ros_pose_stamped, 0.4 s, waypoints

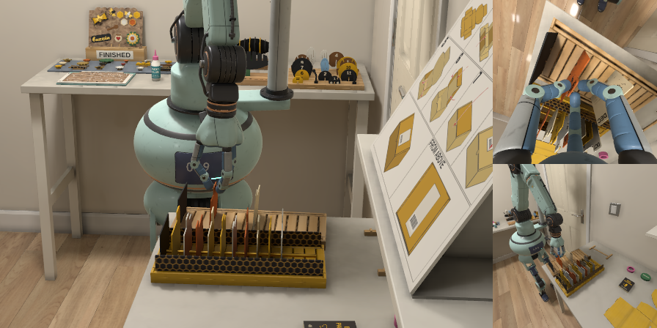R 399 -9 105, -2 -6 -100, 26 96 -6, 13, tips 0 -15 146, 12 7 146, -13 8 146. Base. Camera 1928 -191 689, -93 15 -33, 15 99 1
pose: {position: {x: 0.3990, y: -0.0091, z: 0.1052}, orientation: {x: -0.129, y: -0.991, z: 0.030, w: 0.004}}
gripper: {position: 0.0134}
thumb: {thumb_x: 0.0000, thumb_y: -0.0154, thumb_z: 0.1464}
index: {index_x: 0.0122, index_y: 0.0070, index_z: 0.1462}
middle: {middle_x: -0.0125, middle_y: 0.0077, middle_z: 0.1465}
base: {forward: 0.0000, left: 0.0000, turn_left: 0.000}

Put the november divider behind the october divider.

pose: {position: {x: 0.3990, y: -0.0092, z: 0.1057}, orientation: {x: -0.129, y: -0.991, z: 0.029, w: 0.001}}
gripper: {position: 0.0047}
thumb: {thumb_x: 0.0000, thumb_y: -0.0104, thumb_z: 0.1464}
index: {index_x: 0.0082, index_y: 0.0050, index_z: 0.1462}
middle: {middle_x: -0.0085, middle_y: 0.0047, middle_z: 0.1465}
base: {forward: -0.0005, left: 0.0000, turn_left: 0.000}
